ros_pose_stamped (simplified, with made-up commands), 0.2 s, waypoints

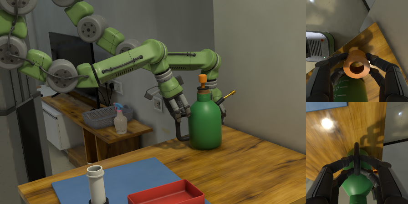R 519 12 131, 30 17 -94, -49 87 0, 10, tips 18 -13 146, 18 13 146, -18 13 146, -18 -13 146. L 611 181 38, -1 0 -100, 100 7 -1, 38, tips 19 27 146, 18 -28 146, -18 -28 146, -18 28 146. Base. Camera 692 -1362 580, -19 94 -27, 98 17 -8
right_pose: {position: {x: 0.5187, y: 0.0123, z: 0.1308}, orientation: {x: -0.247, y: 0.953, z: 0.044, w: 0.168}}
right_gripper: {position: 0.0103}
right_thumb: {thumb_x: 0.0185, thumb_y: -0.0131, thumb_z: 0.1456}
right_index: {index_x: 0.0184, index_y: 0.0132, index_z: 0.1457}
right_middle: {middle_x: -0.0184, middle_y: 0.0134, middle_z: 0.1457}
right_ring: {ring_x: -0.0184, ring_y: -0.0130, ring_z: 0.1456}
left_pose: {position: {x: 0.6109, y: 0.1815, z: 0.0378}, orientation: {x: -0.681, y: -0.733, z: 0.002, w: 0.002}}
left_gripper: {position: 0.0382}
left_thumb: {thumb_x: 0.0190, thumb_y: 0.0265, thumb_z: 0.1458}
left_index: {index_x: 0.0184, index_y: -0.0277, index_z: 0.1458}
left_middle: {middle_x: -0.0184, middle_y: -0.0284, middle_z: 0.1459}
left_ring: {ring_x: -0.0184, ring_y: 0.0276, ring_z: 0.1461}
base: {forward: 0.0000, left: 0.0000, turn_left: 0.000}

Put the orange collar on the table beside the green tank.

right_pose: {position: {x: 0.5185, y: 0.0121, z: 0.1312}, orientation: {x: -0.247, y: 0.953, z: 0.045, w: 0.168}}
right_gripper: {position: 0.0000}
right_thumb: {thumb_x: 0.0184, thumb_y: 0.0104, thumb_z: 0.1328}
right_index: {index_x: 0.0184, index_y: -0.0189, index_z: 0.1267}
right_middle: {middle_x: -0.0184, middle_y: -0.0209, middle_z: 0.1258}
right_ring: {ring_x: -0.0184, ring_y: 0.0204, ring_z: 0.1257}
left_pose: {position: {x: 0.6101, y: 0.1810, z: 0.0227}, orientation: {x: -0.680, y: -0.734, z: 0.000, w: 0.000}}
left_gripper: {position: 0.0235}
left_thumb: {thumb_x: 0.0182, thumb_y: 0.0025, thumb_z: 0.1364}
left_index: {index_x: 0.0214, index_y: 0.0083, index_z: 0.1308}
left_middle: {middle_x: -0.0154, middle_y: 0.0076, middle_z: 0.1309}
left_ring: {ring_x: -0.0154, ring_y: -0.0094, ring_z: 0.1311}
base: {forward: 0.0000, left: 0.0002, turn_left: 0.000}
